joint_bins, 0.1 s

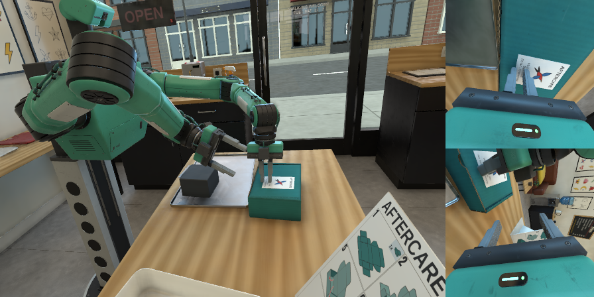R joints 111 25 -129 131 27 -89 -147, 567 -127 196, 88 -11 -45, 46 3 89, 80. L joints 81 14 -90 78 85 -77 -26, 638 -34 87, 0 -17 -99, 100 -1 1, 14. Torso joints 623. Base. Camera 738 -801 525, -27 88 -38, 96 25 -11

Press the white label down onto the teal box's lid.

128 128 128 128 128 128 128 186 128 128 128 128 128 128 128 33 128 128 128 128
